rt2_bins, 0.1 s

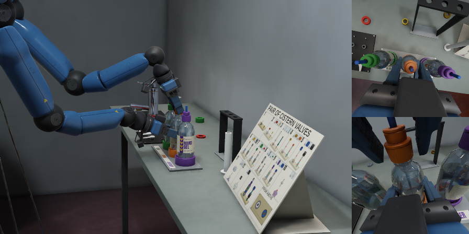R 699 16 915, 94 0 -34, 0 -100 0, 62. L 691 16 1014, 42 1 -91, 1 -100 -1, 46. Base. Camera 237 -1655 1383, 25 94 -23, 97 -25 2

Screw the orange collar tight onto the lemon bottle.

0 128 128 128 128 128 128 99 128 128 128 128 128 128 129 128 128 128
